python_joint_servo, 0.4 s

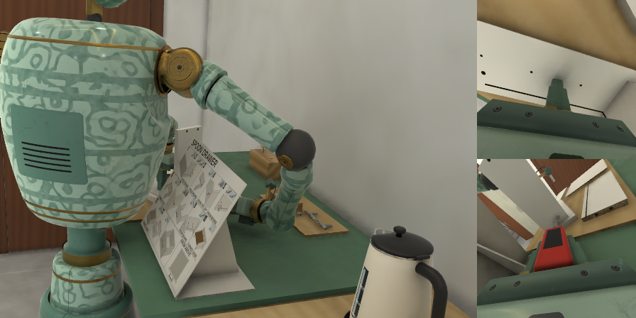R joints -16 66 -34 91 -19 62 -138, 279 -294 65, 44 88 -17, 77 -47 -44, 42. L joints 73 2 -106 75 96 -84 -100, 412 -35 39, 1 1 -100, -41 -91 -2, 0. Torso joints 393. Base. Camera -1150 -680 644, 93 23 -28, 26 -96 7
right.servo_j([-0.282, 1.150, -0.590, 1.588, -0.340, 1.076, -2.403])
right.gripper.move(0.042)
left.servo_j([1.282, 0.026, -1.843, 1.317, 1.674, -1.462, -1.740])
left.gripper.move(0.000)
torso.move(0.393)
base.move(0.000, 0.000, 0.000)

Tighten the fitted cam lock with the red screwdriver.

right.servo_j([-0.328, 1.158, -0.558, 1.560, -0.323, 1.153, -2.459])
right.gripper.move(0.032)
left.servo_j([1.255, 0.013, -1.848, 1.287, 1.665, -1.442, -1.760])
base.move(0.000, 0.000, 0.001)
